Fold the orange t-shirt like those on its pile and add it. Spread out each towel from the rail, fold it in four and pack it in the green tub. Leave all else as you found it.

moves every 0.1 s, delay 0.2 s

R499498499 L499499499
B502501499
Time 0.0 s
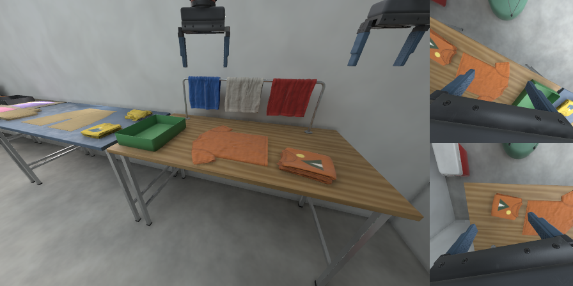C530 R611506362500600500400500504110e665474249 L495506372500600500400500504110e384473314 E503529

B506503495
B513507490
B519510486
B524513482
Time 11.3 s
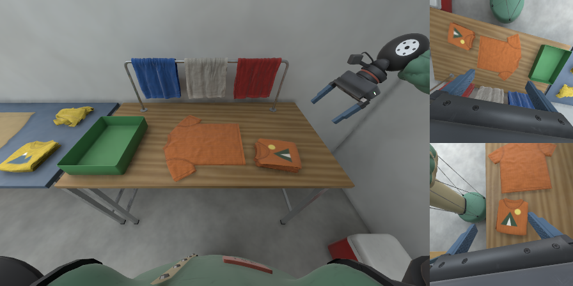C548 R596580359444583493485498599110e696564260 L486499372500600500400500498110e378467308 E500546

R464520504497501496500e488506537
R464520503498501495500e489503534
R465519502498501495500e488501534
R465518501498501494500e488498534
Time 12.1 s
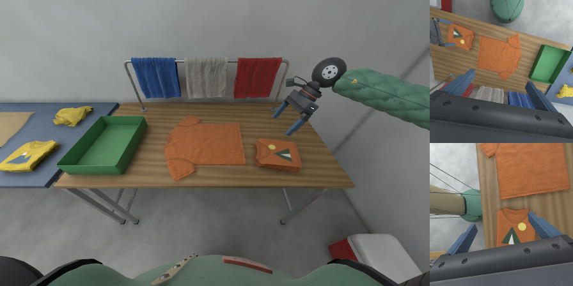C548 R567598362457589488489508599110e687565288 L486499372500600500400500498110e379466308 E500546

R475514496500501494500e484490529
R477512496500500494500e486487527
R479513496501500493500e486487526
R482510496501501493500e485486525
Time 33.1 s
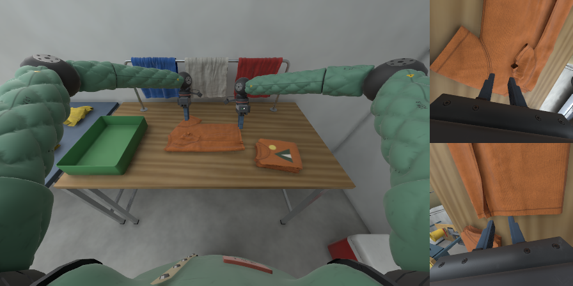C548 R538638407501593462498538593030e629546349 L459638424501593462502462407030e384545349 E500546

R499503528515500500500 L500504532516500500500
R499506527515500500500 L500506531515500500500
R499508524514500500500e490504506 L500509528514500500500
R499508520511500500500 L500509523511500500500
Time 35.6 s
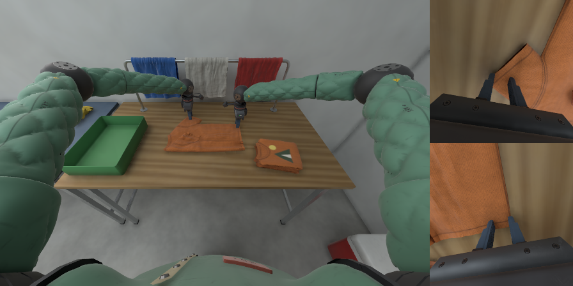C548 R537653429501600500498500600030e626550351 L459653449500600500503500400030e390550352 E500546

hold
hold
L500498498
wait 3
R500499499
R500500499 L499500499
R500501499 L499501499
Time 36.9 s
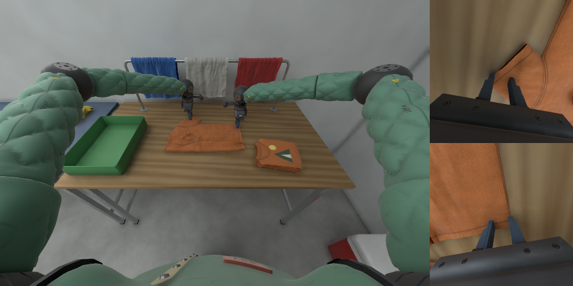C548 R537654429501600500498500600030e626550351 L459654449500600500503500400030e390551352 E500546

L500502499
R500502499
hold
hold
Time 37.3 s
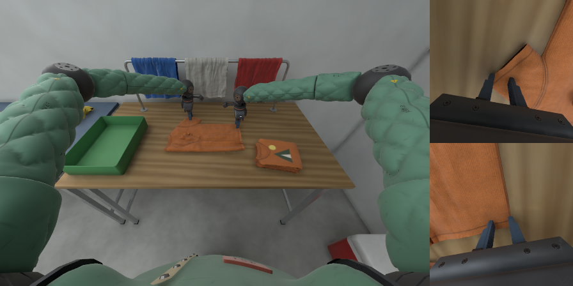C548 R537654429501600500498500600030e626551352 L459654449500600500503500400029e390551352 E500546

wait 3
R500502498501500500493 L500502498500500500493
R500502497 L500502496
R500502495 L500502494
R500502494500500500493 L500502494500500500493
R500501494500500500493 L499502494
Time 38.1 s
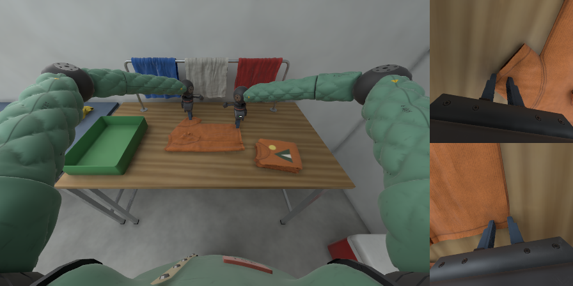C548 R537654429501600500498500600023e626551351 L459654449500600500503500400023e390551352 E500546

R500502495500500500493 L499501494500500500494
R500502496500500500494 L500502494
R500502495500500500496 L500502495499500500497
R500501496500500500497
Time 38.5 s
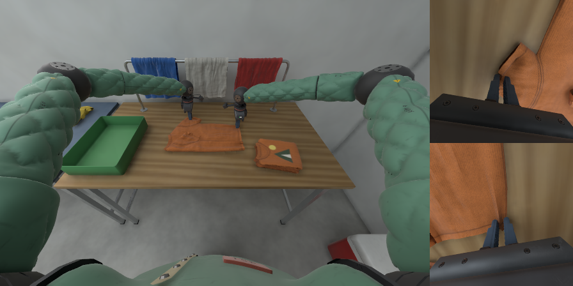C548 R537654427501600500498500600010e627551351 L459654447500600501503501400010e388550351 E500546

R500502497500500500497 L500502497500500500497
R500502498
hold
hold
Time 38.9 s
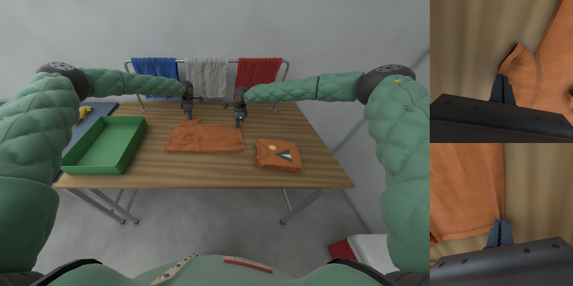C548 R537654426501600500498500600004e627550351 L459654446501600501503501400002e388550351 E500546

hold
L500501498499500501504
R500500498 L500498497
R500498498 L500493496
R500495498 L499486496
R500492498 L500479495
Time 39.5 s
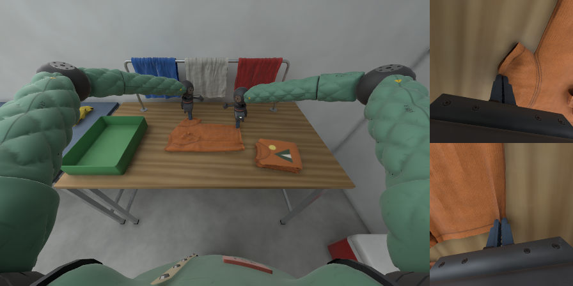C548 R537654426501600500498500600004e627550350 L459654446500600500503500400002e388550351 E500546

R500490497501500500500 L500475492501500500500
R500491496 L499476489
R501492496502500500500 L499477487502500500500
R501492496503500500500 L500479487503500500500
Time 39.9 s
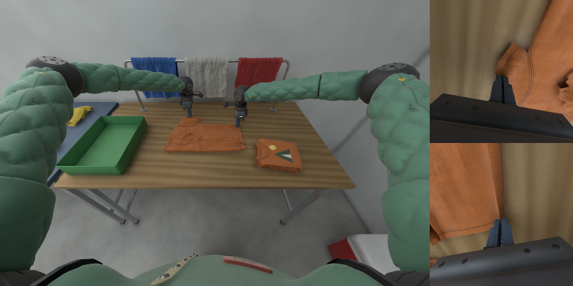C548 R537652426501600500498500600004e628549349 L459648444500600500503500400002e385545349 E500546

R500493496504500500500 L500481486504500500500
R500493496506500500500 L500481484505500499500
R501493495507500500500 L500483482506500500500
R501493494507500500500 L499483481507500500500e491489493
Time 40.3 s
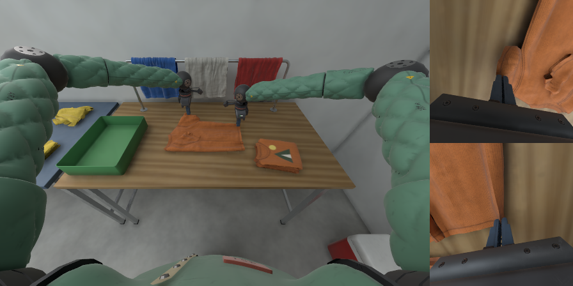C548 R538649424501600505498495600004e631547348 L459638438500600505503505400002e379539345 E500546

R500494493507500500500 L500486479506500500500
R501495493507500500500 L499487479506500500500
R501496494506500500500 L500489478507500500500
R500496494506500500500 L500491477507500500500
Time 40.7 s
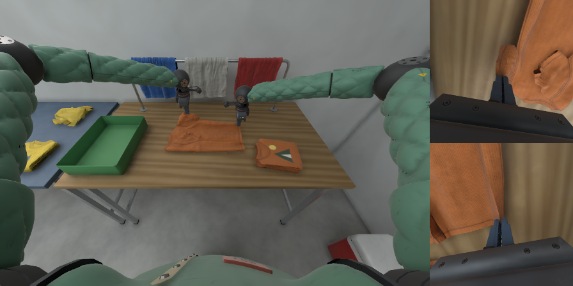C548 R538646422500599515498485599004e634544346 L459631431500599515503515401002e372532340 E500546

R500496493507500500500 L499493477506500500500
R501496493507500500500e501498499 L499493477506500500500
R501497493507500500500 L500495475507500500500e493497494
R500498493507500500500 L500497476507500500500e494498495
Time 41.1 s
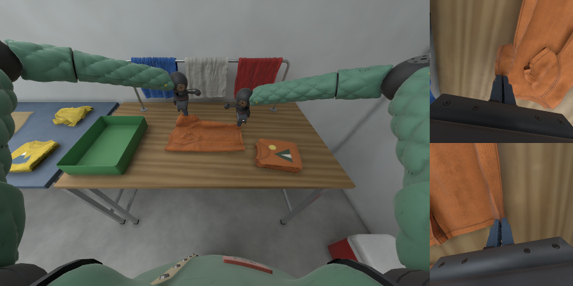C548 R538645420500597525498475597004e638543344 L459627421500597525502525403002e365528335 E500546

R500499493507500500500 L500500477507500500500e494501496
R500499493507500500500 L501503476506500500500
R500499494508500500500 L501503476507500500500
R500500493508500500500 L500505477507500500500
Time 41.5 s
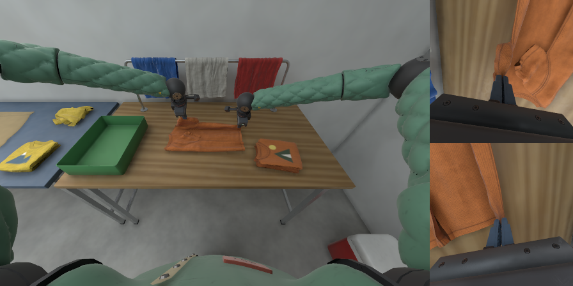C548 R538645418500594535498465594004e640541343 L459626411499594535502535406002e360526330 E500546

R501501493508500500500 L500508477508500500500
R501502494508500500500 L500511479508500500500
R500503494508500500500 L500513481508500501500e498514502
R500503495508500500500 L500514483508500501500e499514503
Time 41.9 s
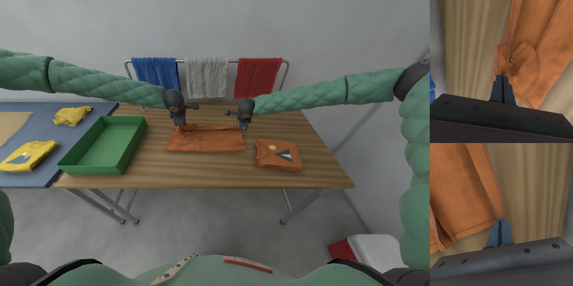C548 R538645415500589545498455589004e643543341 L459629401499589545502545411002e355528327 E500546

R500503495509499500500 L500517484509500500500e501518504
R501503496509500500500 L500519486509500500500
R501504496509500500500 L500518490509500500500
R500503498508500500500 L501516494508500500500
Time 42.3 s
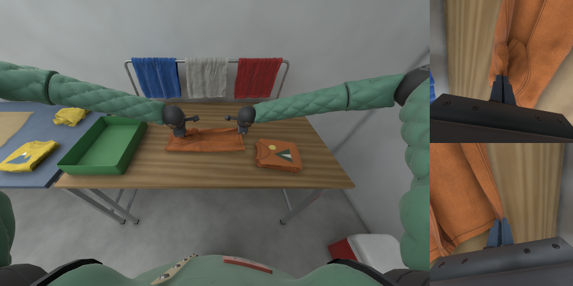C548 R538647413499583556498444583004e645546340 L460636394499583556502556417002e353534327 E500546

R500503498506500500500 L501514496506500500500
R500502498505500500500e497505503 L500511497505500500500
R500500499e497503503 L500506498
hold
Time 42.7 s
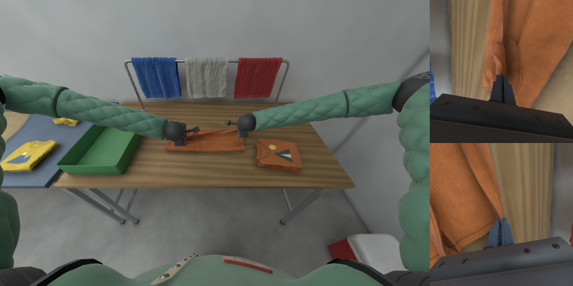C548 R538649413499576565498435576004e646551339 L460644391498576565502565424002e353542328 E500546

R500499499501500500500
hold
hold
hold
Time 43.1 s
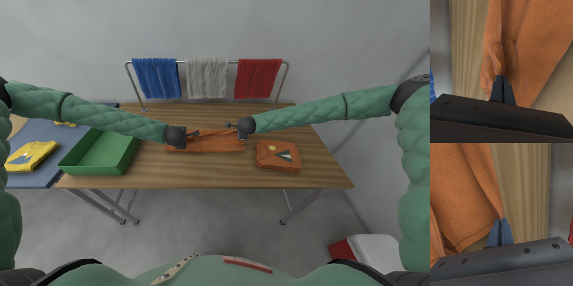C548 R538650412499574567498433574004e646552339 L460647391499574567502567426002e353545328 E500546

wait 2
R500498499500500500528 L500499499501500500532
hold
L500499499500500500500
hold
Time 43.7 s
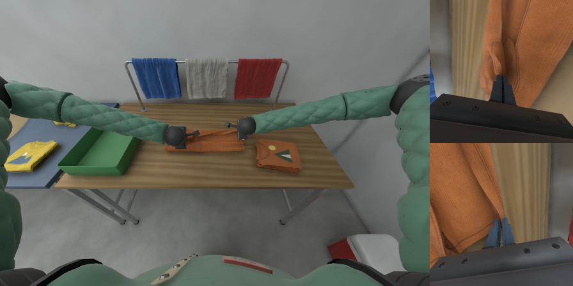C548 R538650412499574567498433574017e646552339 L460647391499574567502567426002e353545328 E500546

hold
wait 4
R500499497 L500498497
R501499495 L500498493
R501498492 L500498488
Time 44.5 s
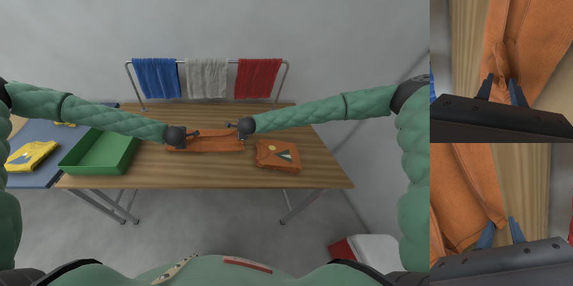C548 R538650412499574567498433574032e646552339 L460647391499574567502567426034e353545328 E500546

R500497488 L500498485
R500497486 L501497484e502501501
R500496486e500499500 L501496485
R500494485498501501500 L500494486497499499500
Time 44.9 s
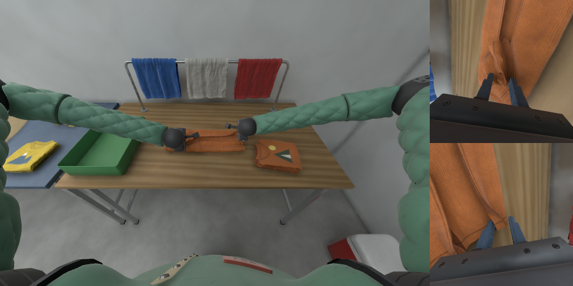C548 R539650409499574567498433574032e647553338 L460647387499574567502567426034e352546327 E500546

R499491484495503502500 L499493485493497498500
R499488483491505503500 L498489486490495497500
R498482482489506504500 L496483487488493496500
R497478481489507505500 L495479488486493496500e496481493
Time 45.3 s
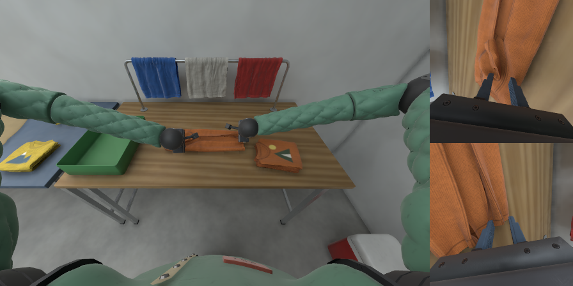C548 R538647403499576565500435576032e649550337 L460644381499577563504563423034e350543326 E500546

R496476481489507505500 L494478490486493495500e495481491
R495477481489508505500 L494477494487492495500
R494480483492510505500e496491502 L492481497489490496500
R493481484493512505500 L491481501490488496500
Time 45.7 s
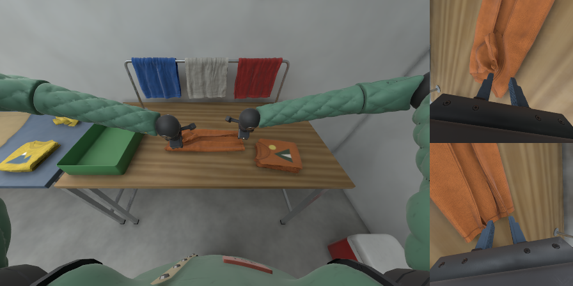C548 R537638395499586551512449585032e651544335 L458636376499588547517546413034e347536321 E500546

R492481483494513505500 L490482502491487497500
R490481483494513505500 L488482503491486497500
R488482482494513505500 L486482505491486497500
R487482483494512505500 L485482506491487496500e496495494
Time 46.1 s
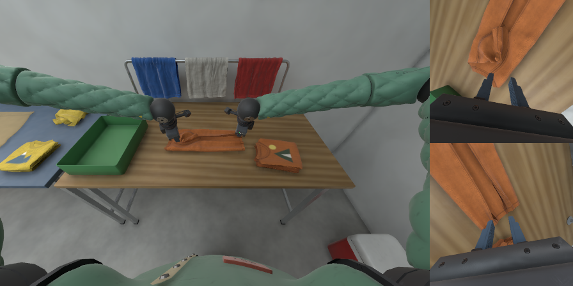C548 R534630388501591541531461587032e650540335 L454628376498595532535531411034e344531317 E500546

R486482484494512505500 L484482509491487496500
R486484485495512504500 L483483510492488497500
R487486486495511504500 L484485510493489498500
R490489489496508503500 L488487509495491498500
